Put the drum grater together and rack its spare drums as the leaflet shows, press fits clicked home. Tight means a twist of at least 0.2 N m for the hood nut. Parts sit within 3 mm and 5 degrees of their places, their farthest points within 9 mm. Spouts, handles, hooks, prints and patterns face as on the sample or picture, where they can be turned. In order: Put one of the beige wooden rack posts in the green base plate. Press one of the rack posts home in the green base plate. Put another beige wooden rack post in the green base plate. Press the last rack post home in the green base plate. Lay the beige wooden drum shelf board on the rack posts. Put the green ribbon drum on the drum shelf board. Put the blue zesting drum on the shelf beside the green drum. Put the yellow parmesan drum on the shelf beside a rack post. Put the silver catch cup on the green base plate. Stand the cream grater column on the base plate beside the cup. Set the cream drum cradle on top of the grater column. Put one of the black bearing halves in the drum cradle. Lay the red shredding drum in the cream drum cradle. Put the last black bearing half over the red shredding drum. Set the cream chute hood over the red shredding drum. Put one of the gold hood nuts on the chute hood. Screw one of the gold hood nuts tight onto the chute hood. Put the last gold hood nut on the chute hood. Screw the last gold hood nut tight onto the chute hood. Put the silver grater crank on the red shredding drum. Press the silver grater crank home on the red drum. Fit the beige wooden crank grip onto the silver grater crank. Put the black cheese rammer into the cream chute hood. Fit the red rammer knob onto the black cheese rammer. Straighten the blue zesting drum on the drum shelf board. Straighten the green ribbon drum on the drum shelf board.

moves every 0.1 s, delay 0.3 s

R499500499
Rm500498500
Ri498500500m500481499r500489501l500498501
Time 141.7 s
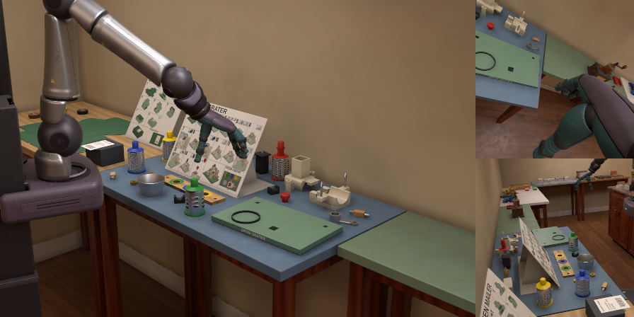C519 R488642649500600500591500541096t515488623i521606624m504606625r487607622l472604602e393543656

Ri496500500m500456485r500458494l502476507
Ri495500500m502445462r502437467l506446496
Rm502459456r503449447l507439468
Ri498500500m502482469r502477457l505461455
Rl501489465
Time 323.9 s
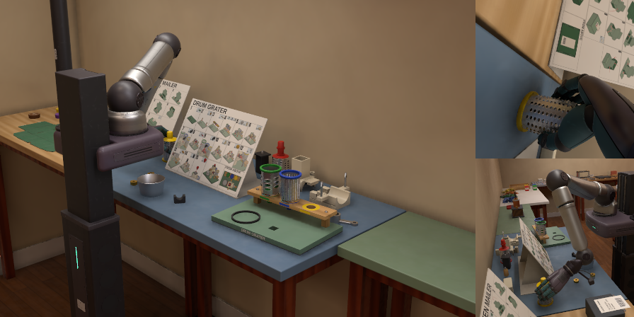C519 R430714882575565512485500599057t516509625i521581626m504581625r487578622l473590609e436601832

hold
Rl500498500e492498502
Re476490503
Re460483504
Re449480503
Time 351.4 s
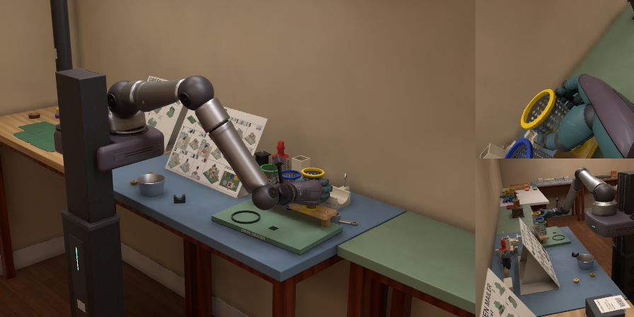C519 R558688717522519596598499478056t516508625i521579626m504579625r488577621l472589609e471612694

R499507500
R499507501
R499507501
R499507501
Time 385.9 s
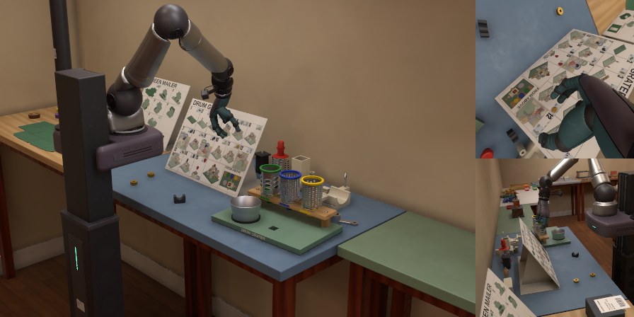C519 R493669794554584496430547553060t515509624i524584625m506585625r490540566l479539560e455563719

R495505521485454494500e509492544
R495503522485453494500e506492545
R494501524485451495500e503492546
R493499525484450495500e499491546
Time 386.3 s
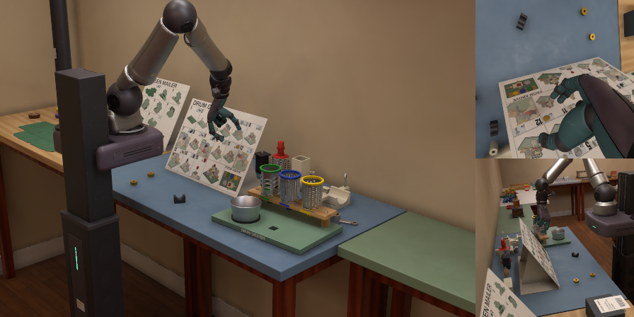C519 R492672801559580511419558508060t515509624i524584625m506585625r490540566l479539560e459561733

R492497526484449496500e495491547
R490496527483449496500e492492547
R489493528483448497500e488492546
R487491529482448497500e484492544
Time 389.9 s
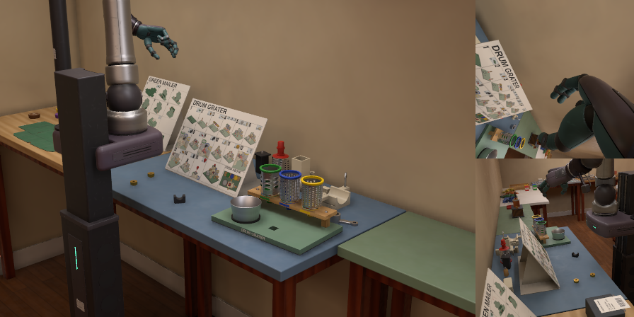C519 R432610845553562442575497566060t515509624i524584625m506585625r490540566l479539560e403545774

R498496498
R499498498499499500500
hold
hold
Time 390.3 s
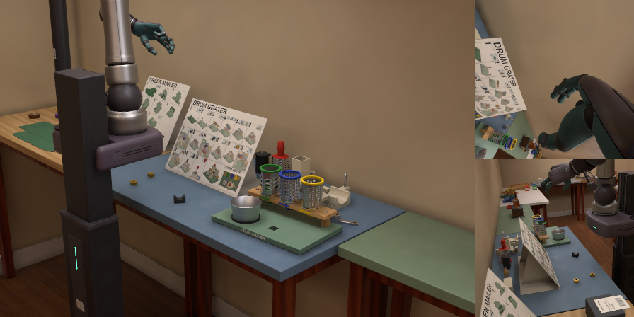C519 R431607845557558441572499569060t515509624i524584625m506585625r490540566l479539560e402545773

hold
hold
hold
R501499498
R501499497
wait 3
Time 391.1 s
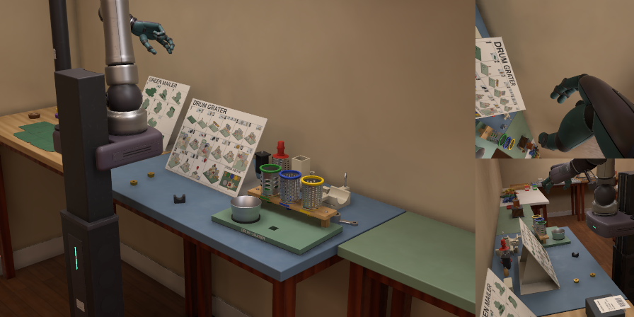C519 R430606845557557441572500570060t515509624i524584625m506585625r490540566l479539560e403545773

R502501500
R504504503
R510511509
R517519517
R525529525
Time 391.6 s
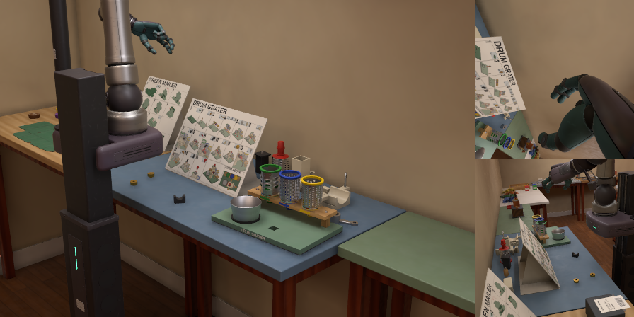C519 R431607845557557441572500570060t515509624i524584625m506585625r490540566l479539560e403545773

R532537532
R535542536
R537543538
R537544538
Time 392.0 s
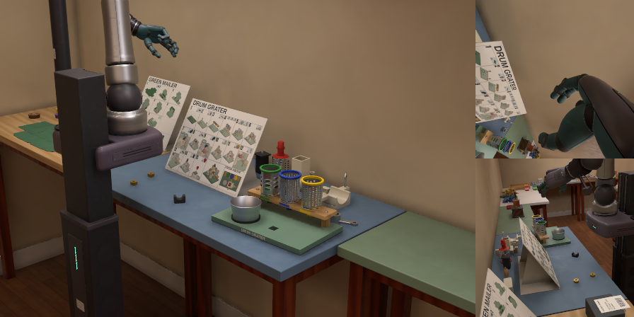C519 R436613851557557441572500570060t515509624i524584625m506585625r490540566l479539560e402547782

R538543538e501526549
R538544538
R537543538
R537544538
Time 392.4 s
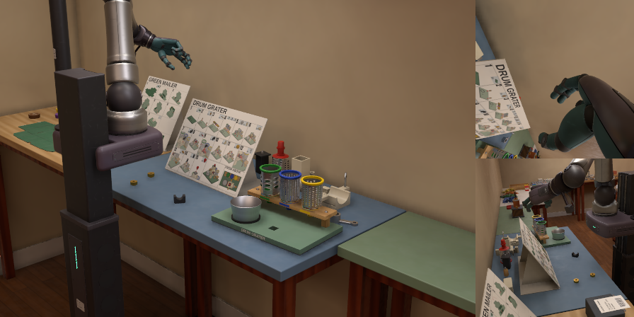C519 R448628864557557441572501569060t515509624i524584625m506585625r490540566l479539560e402554797

R537544538
R537544538
R536544537e514545542
R532546532e513546539
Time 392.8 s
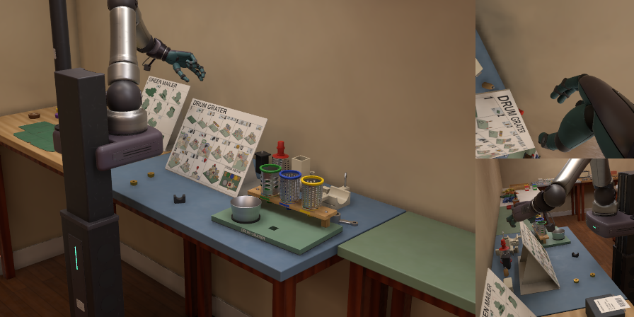C519 R460642877557557441572501569060t515509624i524584625m506585625r490540566l479539560e405565813

R527549526e511546534
R518553517e509543529
R512557508e506541525
R508559500e503537521
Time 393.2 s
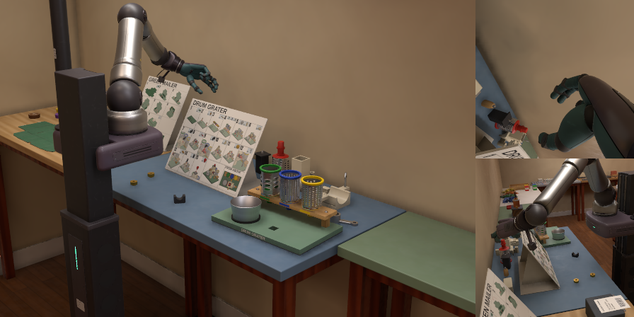C519 R472657889557557441572501569060t515509624i524584625m506585625r490540566l479539560e410579826

R508559494
R510557489
R512556486
R513555484
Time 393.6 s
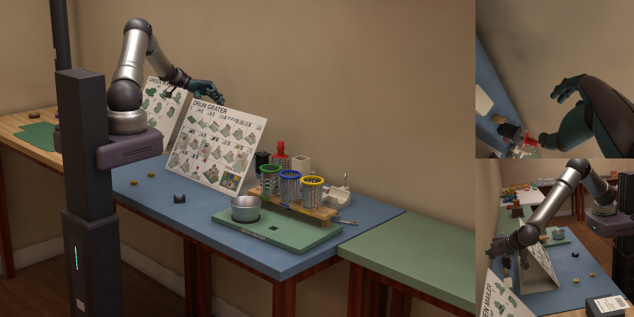C519 R476676892557557441572500569060t515509624i524584625m506585625r490540566l479539560e411592833

R514554484e504534512
R513551484
R512546486
R509535489
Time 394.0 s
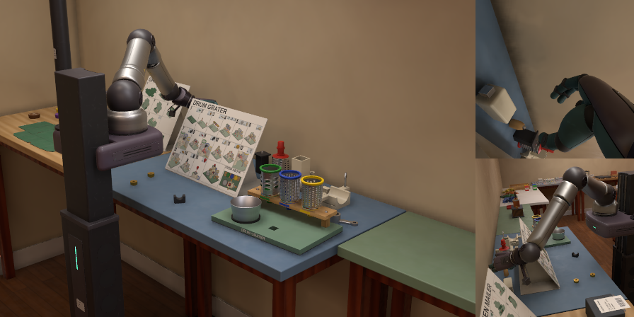C519 R480695888557557441572500570060t515509624i524584625m506585625r490540566l479539560e414602837

R506524492
R503512495
R501505497
hold
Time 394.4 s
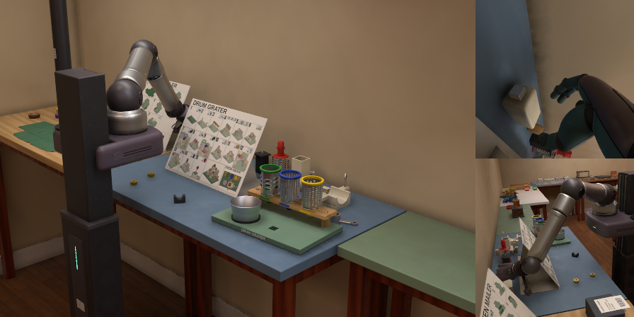C519 R484709884557557441572500570060t515509624i524584625m506585625r490540566l479539560e415610840

hold
hold
R500500499
R499502499
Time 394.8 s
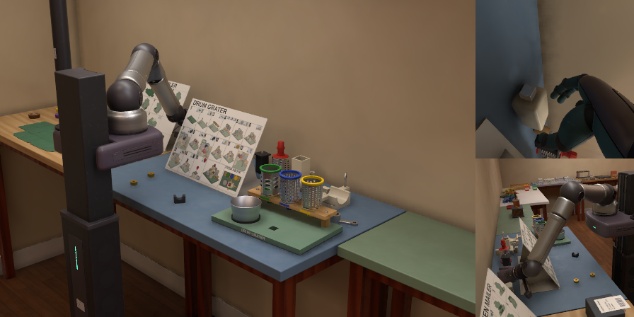C519 R484712884557557441572500570060t515509624i524584625m506585625r490540566l479539560e415611840

R499505500500499500500
R498506500
R497506501500498500500
R496505501
R496505502
R497505502
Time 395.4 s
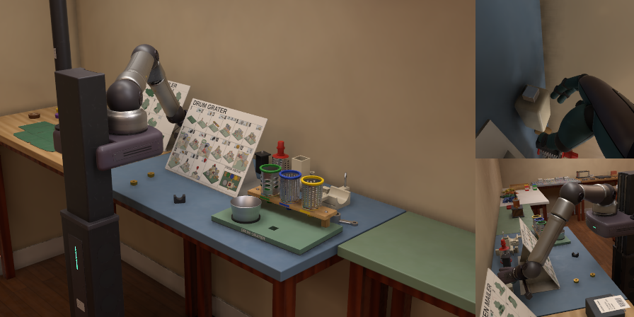C519 R484713884557557441571500570060t515509624i524584625m506585625r490540566l479539560e415613840

R497505501500499500500
R497506501
R497506501
R497506502
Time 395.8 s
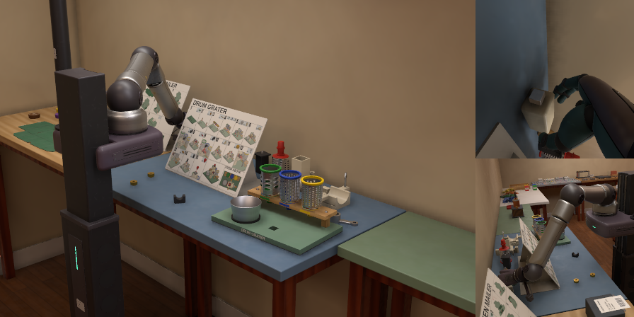C519 R483715885558557442570500571060t515509624i524584625m506585625r490540566l479539560e415615840

R497505502
R497505501
R497505501
R497506501
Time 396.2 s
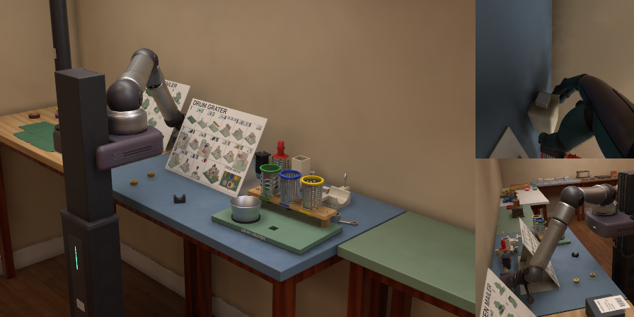C519 R482717886559557443570500572060t515509624i524584625m506585625r490540566l479539560e414617841

R498505501
hold
hold
hold
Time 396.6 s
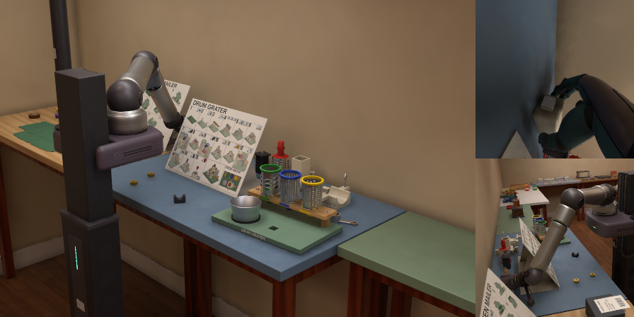C519 R481720887559557443570500572060t515509624i524584625m506585625r490540566l479539560e414619841

hold
Rt500505500i500495500m500495500
hold
Ri500495500m500495500
Rt500504500i500495500m500495500
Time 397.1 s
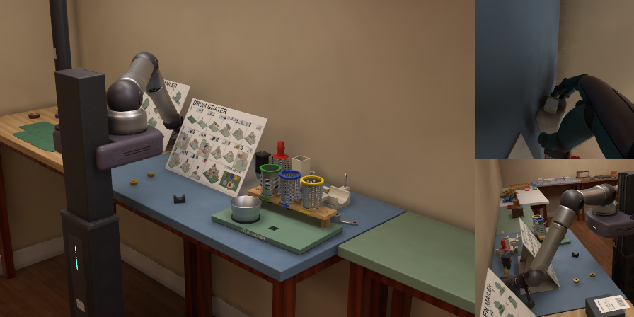C519 R481720887559557443570500572059t515510624i524583625m506584625r490540566l479539560e414620841

Rt500504500i500495500m500495500
Rt500504500i500495500m500495500
Rt500504500i500495500m500495500
Rt500504500i500495500m500495500
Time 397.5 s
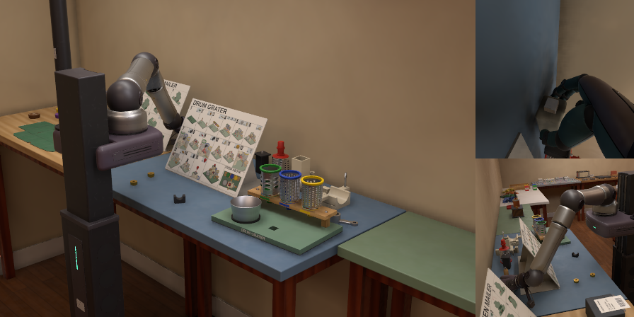C519 R481720887559557443570500572046t515516624i524576625m506577625r490540566l479539560e414620841

Rt500504500i500501500m500495500
Rt500508499i500497499m500497499r500500499l500500499
Rt501518496i499492498m500493497r500500497l501500497
Rt502526493i499487497m500488496
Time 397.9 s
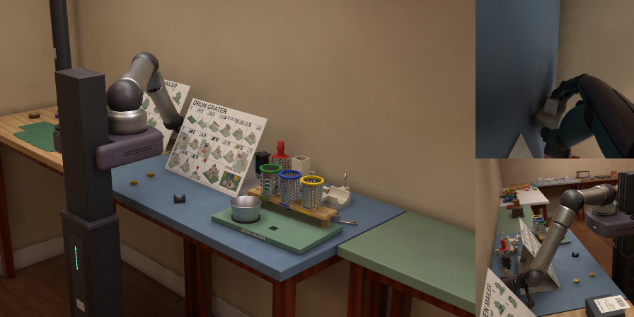C519 R481720887559557443570500572040t515518625i524573626m506572626r490540566l479539560e414620841

Rr500500497l501501497
Rt502526493i499486497m499486496r500500497l501500497
hold
Rr500500497l500500498
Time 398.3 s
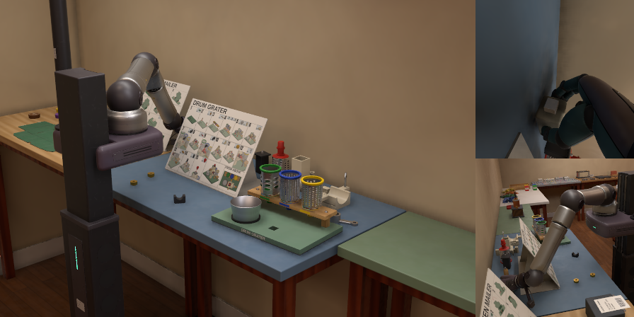C519 R481720887559557443570500572037t515521624i524572625m507572625r490540563l479539557e414620841

hold
Rr500501497l500500498e512498498
Re525499498
Rr500501498l500501498e534498496
Re536500495
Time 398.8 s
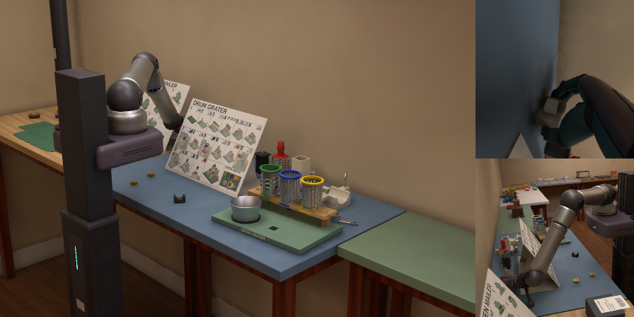C519 R481720887559557443570500572036t515520624i524572625m506572625r490540559l479540554e415620841

R500499499e537503494
Rr499501499l500501499e537506493
Re538508491
Re536511491
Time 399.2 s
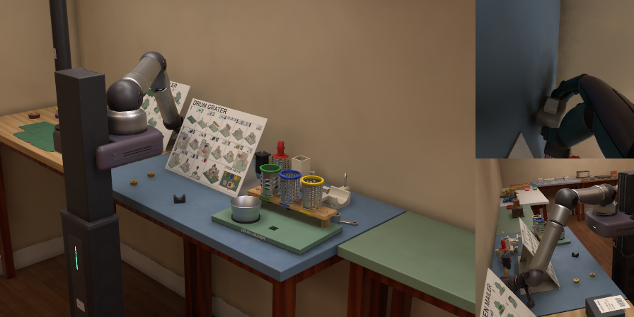C519 R481720887559557442570500572036t515520624i524572625m506572625r490541557l478540552e426619840

Rr500501499l500501499e537514489
R502497497e530511491
R504494496e522504492
R507487493
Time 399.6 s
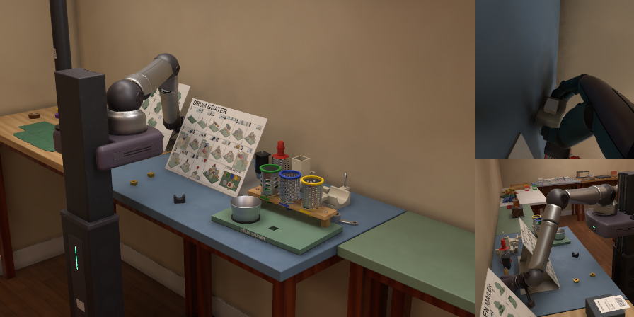C519 R481720887559557443570500572036t515520624i524572625m506572625r490542556l478541551e438622836

R508480491
R507469492
R504460495
R498453501
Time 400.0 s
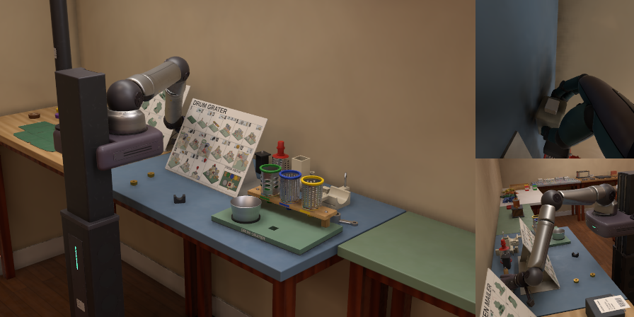C519 R482718886559557443570500572036t515520624i524572625m506572626r490543556l478542551e445620834

R493448506
R488444510
R486442513
R485442513
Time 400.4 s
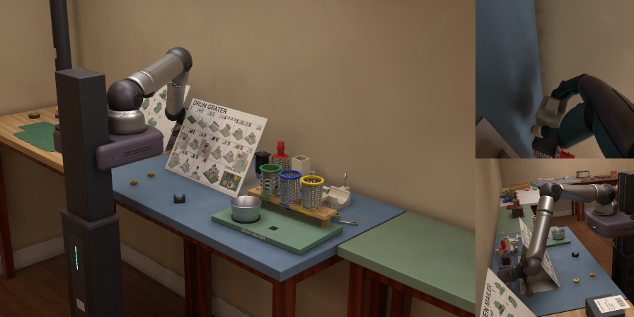C519 R483706885559557443570500572036t516520624i524572625m506572626r490543556l478542551e446610831

R486442514
R485442514
R485441514
R485441513
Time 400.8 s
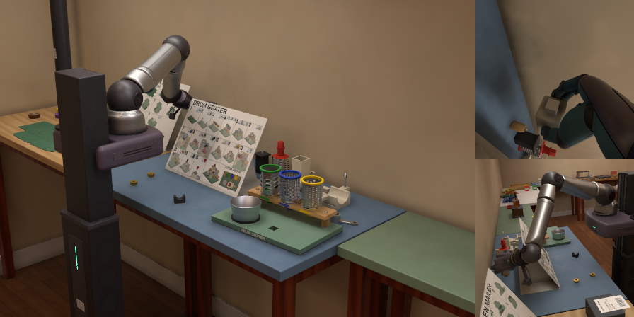C519 R479688890559557443570500572036t516520624i524572625m506572626r490543556l478542551e443599829

R485441513
R486442513
R486442513
R488445506501501500500
